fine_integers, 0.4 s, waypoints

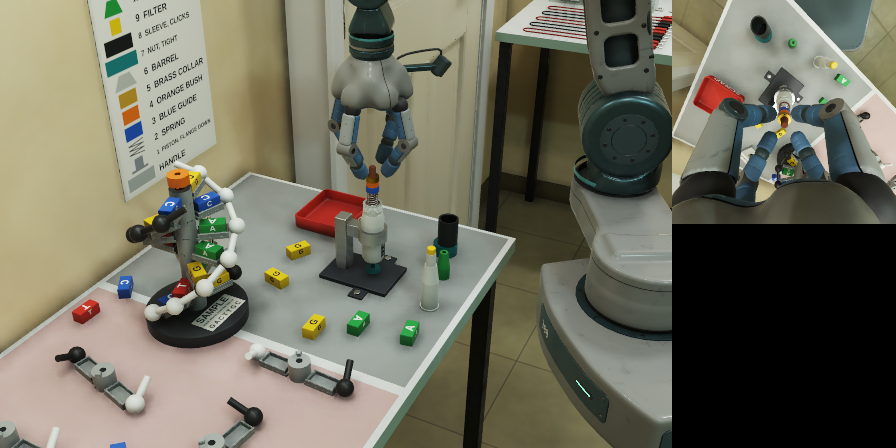R 334 -288 204, 0 0 -100, 73 68 0, 33, tips 0 -26 157, 26 0 158, 0 26 157, -26 0 157. Base. Camera 563 723 727, -14 -84 -52, -98 19 -3
33436,-28820,20400,12595,28761,-9,3333,0,-2611,15721,2608,0,15764,0,2622,15737,-2624,0,15727,0,0,0

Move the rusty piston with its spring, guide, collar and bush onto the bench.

33435,-28829,19793,12598,28740,-9,3156,0,-2417,15723,2363,0,15762,0,2377,15735,-2379,0,15725,-1,0,-2
